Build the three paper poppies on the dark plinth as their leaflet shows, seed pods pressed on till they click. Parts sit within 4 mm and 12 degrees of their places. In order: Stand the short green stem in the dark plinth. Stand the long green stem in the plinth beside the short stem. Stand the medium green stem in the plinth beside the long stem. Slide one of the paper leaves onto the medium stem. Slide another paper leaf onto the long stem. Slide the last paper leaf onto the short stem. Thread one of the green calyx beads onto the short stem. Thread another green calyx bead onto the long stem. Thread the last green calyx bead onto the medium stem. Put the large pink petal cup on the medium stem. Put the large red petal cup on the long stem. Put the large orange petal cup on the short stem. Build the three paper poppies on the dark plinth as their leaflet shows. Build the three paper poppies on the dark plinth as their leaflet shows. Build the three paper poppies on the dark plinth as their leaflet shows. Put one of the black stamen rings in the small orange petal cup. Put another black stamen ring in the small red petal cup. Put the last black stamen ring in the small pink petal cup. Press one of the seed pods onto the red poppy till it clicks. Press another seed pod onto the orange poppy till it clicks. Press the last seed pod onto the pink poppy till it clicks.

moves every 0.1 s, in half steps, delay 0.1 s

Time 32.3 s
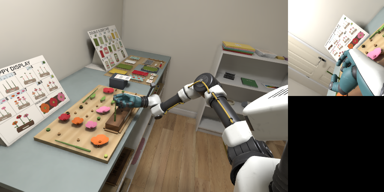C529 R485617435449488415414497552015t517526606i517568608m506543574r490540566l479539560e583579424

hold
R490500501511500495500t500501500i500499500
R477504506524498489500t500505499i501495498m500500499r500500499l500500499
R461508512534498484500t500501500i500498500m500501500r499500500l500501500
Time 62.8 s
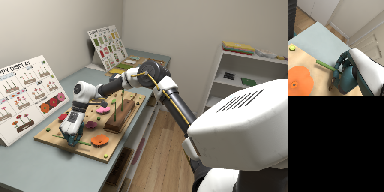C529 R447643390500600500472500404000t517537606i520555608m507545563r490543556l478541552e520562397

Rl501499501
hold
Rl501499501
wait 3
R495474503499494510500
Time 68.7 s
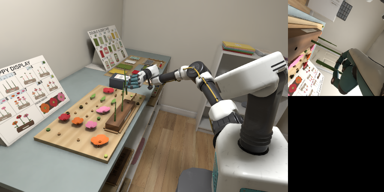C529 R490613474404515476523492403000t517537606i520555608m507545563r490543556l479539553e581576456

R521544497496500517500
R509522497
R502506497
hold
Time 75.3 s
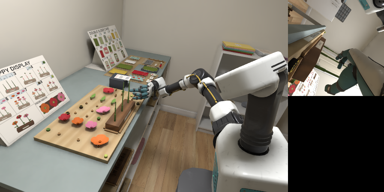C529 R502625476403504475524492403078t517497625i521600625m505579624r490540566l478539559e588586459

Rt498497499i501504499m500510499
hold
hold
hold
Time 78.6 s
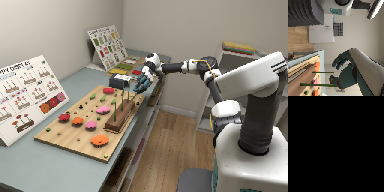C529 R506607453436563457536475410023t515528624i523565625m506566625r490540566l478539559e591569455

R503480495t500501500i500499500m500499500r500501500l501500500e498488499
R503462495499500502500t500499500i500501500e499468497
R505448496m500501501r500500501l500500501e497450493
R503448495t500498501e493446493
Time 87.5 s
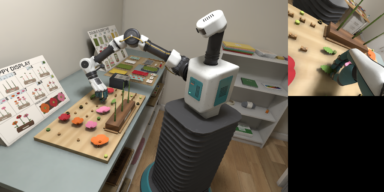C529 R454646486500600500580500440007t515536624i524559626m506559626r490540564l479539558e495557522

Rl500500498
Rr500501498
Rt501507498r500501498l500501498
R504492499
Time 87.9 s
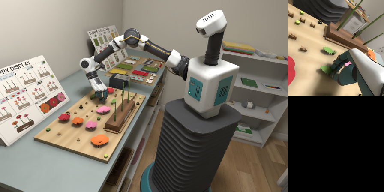C529 R454645486500600500580500440007t515536625i524558625m506558626r490540561l479539555e495557522

R504472499r499501498
R508446497502504500500
R525420492504516499500
R544406484506526497500t501504499
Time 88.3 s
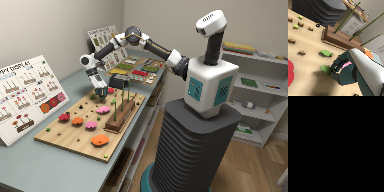C529 R455638485500600501578501438005t515537624i524558625m506558626r490541559l478540554e496554523

R559400478508532497500r500500501
R568398472508534497500
R576400469506534497500t500504499
R580402468505534495500l500500501
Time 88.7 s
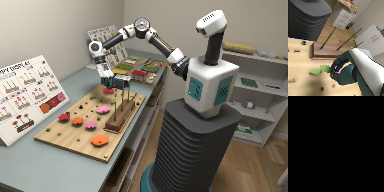C529 R467618481502600505562503422005t516537624i524558625m506557625r490541560l478540554e507544535

R584402469505534495500t500505499
R586408471506536497500l501500500
R585428473504536497500
R581448476503534495500t500504499
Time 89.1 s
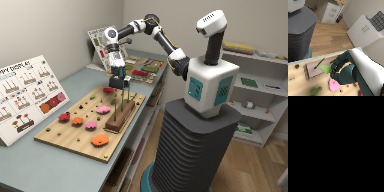C529 R484599475505600508541505409005t516537625i524558625m506557625r490541560l479541555e519538546

R560476483503526495500t500503499i499499500m500498499
R537494490502518498500m500499499r500500501l500499501
R517502493500510498500t500502499r500500502
R508498497l500499502
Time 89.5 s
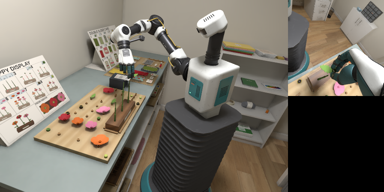C529 R495595472509599509525506403006t516537625i524559625m506558625r490541561l479540555e526539553

hold
Rt500505498i500498499m500498499
Rr500500499l501501499
Rt500504499
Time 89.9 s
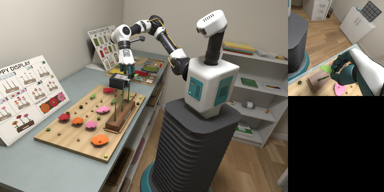C529 R496595472509599508524506403006t516537624i524559625m506557625r490541562l478539556e526540554

R502498498
hold
R502498498
hold
hold
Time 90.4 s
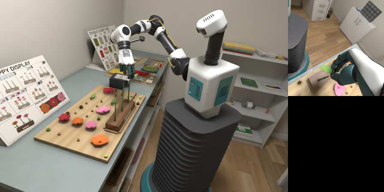C529 R495596471509599508525506403006t516537624i524559625m506557625r490541561l479540555e526539554

R501506508493498495500
R499514516486494490500
R498518521484492489500
R499516518484492491500
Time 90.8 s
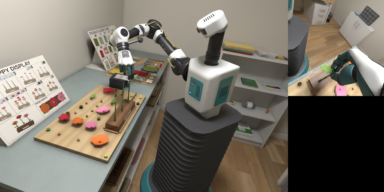C529 R495598473514599502527498404006t516537624i524559625m506557625r490541561l479540555e524546557

R502516510491496493500
R505520503
R504526497
R504530497
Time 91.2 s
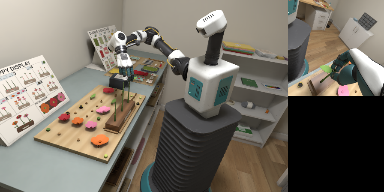C529 R495603475518598497529492405006t516537624i524559625m506557625r490541561l479540555e522557561

R502532500
R502528500
R502518500
R502508498
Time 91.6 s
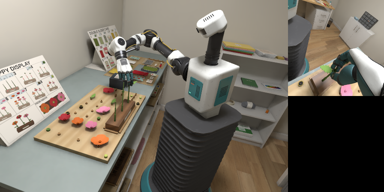C529 R495609475518598497529492405006t516537624i524559625m506557625r490541561l479540555e521562562

R502502498
R504502497
R504502499
R502502500
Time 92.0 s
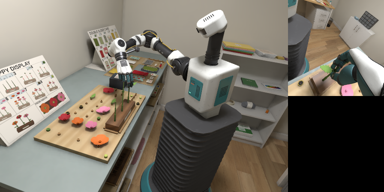C529 R495611475518598497529492405006t516537624i524559625m506557625r490541561l479540555e521563562

hold
hold
hold
R502504498501498492500
R499514496504498485500
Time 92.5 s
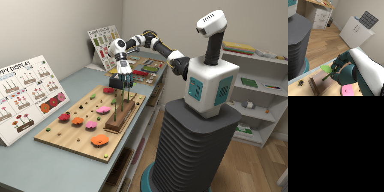C529 R495611475518598497529492405006t516537624i524559625m506557625r490541561l479540555e521563562

R497520496507498481500
R500520498507498483500
R500528498504500489500
R502538500
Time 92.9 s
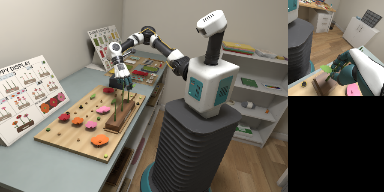C529 R495615475530596501530492405006t516537624i524559625m506557625r490541561l479540555e517556557

R504544499
R504542499
R504532499
R502520500t499504499i499497499m500499500
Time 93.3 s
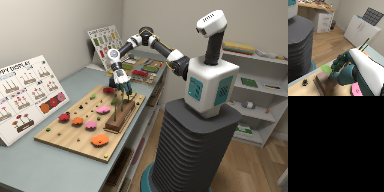C529 R495624475532595502529492405006t516537624i524559625m506557625r490541561l479540555e515558555

R502510498
hold
hold
R504496499
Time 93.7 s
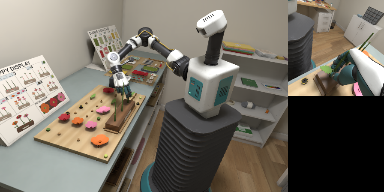C529 R495628475531595502529492405006t515537624i524558625m506558625r490541561l479540555e514559555

hold
R504496501500506500500
R502496500500510500500
R502496500500508500500
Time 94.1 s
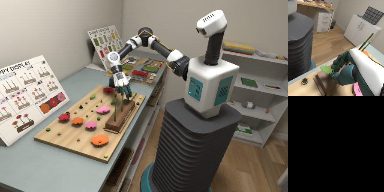C529 R495628475531595501528492404006t515537624i524558625m506558625r490541561l479540555e515560556

hold
hold
Rt500503499i500498499
Rt500501500i500499500m500499500
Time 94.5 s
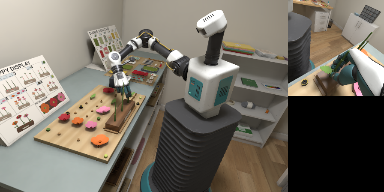C529 R495628475532595500525492403006t515537624i524558625m506558625r490541561l479540555e515562557

Rt500499500i500501500m500501500
Rt500497500i500503500m500503500
Rt500495500i500506500m500506500
Rt500493500i500507500m500506500r500500502l500500502
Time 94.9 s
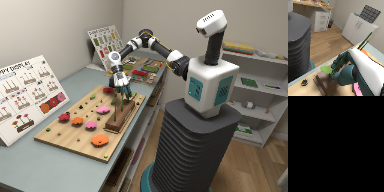C529 R495628475532595500525492403010t515535624i524560625m506560625r490541561l479540555e515562557

Rt500495500i500502501
Rm500501500r500500502
Ri500499500r500500502l500500502
Rr500500502
hold
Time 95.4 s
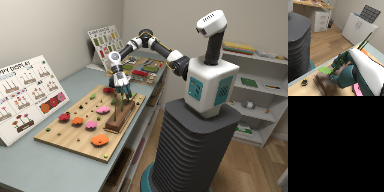C529 R495628475532595500525492403020t515529624i524564625m506565625r490541564l478540558e515562557

R502492500r500499501l500499501
R502480500r500499501
R504450499
R504422497l501500500
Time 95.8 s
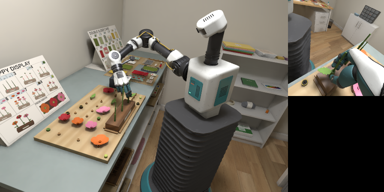C529 R495625475532595500525492403020t515529624i524564625m506564625r490540566l478539559e516562557

R504406497
R502404500
R502404500
R502410500
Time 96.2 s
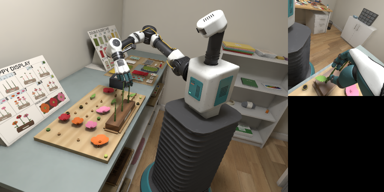C529 R495606475531595500525492403020t515529624i524564625m506564625r490540566l479539559e519556558

R504442499
hold
hold
hold
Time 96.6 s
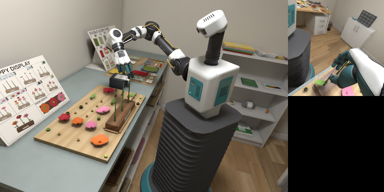C529 R495597475531595500525492403020t515529624i524564625m506564625r490540566l479539559e522549557

hold
R486496511499492506500t500499500i500501500m500501500
R465498522498484513500
R451520523497474519500
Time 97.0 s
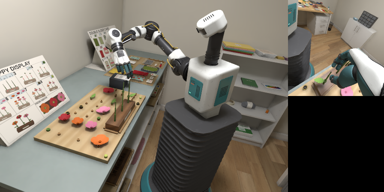C529 R492597477529596501528492404021t515529624i524565625m506565626r490540566l479539559e521549556

R447550513498466523500
R455580498496462523500
R462596490494460521500
R465604498491458520500
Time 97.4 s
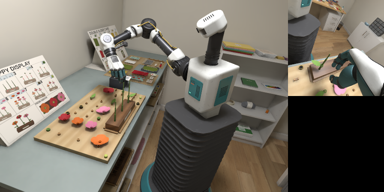C529 R481610479514599503551495414022t515528624i524565625m506565626r490540566l479539559e516545548

R463602508491458518500
R466594512494462513500
R471584511498466511500
R483566505499476508500
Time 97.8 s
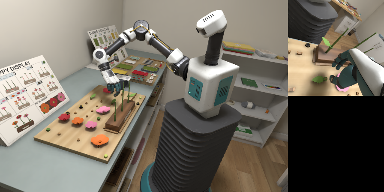C529 R473631480503600500574498433022t515528624i524565625m506565626r490540566l479539559e506547538

R492546501499484506500
R500524500
hold
hold
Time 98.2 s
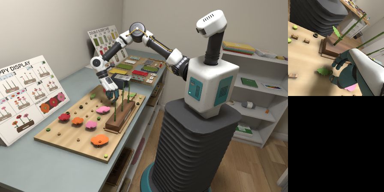C529 R471640481500600500580500440022t515528624i524565625m506565626r490540566l479539559e501550531

hold
R504510499
R504524499500498500500
R504526499
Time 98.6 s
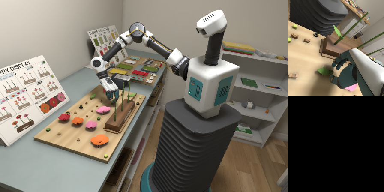C529 R471642481500600500580500440022t515528624i524565625m506565626r490540566l479539559e501550531

R502518500
hold
hold
hold
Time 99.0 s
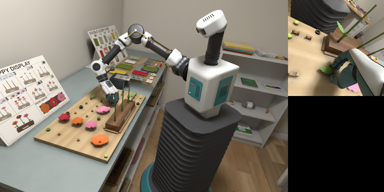C529 R471646481500600500581500441022t515528624i524565625m506565626r490540566l479539559e500552530

Rt500506500i500496500m500495500
hold
Rt500505500i500495500m500494500
Rt500505500i500495500m500495500
Rt500501500i499500500m500499500
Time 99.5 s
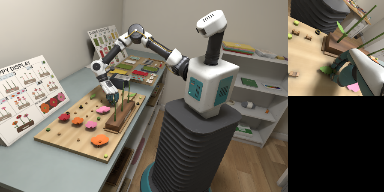C529 R471646481500600500581500441012t515534625i524561625m506560626r490540566l479539559e500552530

Rt501505498i499499499m500497498r500500499l500500499
Rm500498498r500500497l500500498
Rt500504499i500498500m500497499l500500497
Rr500500497
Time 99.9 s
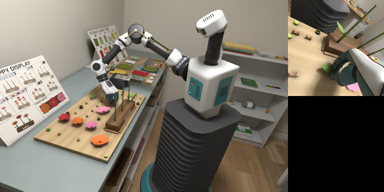C529 R471646481500600500581500441007t515536624i523559625m506558625r490540565l479539558e500552530

Rr500501498l500501498
Rr500501498
hold
hold
